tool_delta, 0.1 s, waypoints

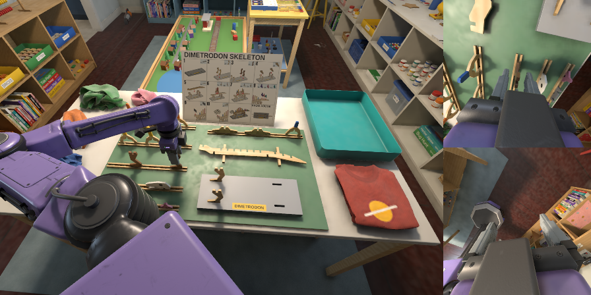R 654 296 -247, 0 100 0, 68 0 -74, 94. L -159 582 444, 0 100 0, -7 0 -100, 35. Base. Head 47 50. Camera 675, 0 77 64, 100 0 0

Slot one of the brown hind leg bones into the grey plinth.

R500500500 L500500499500500501465 B500500500 E500500
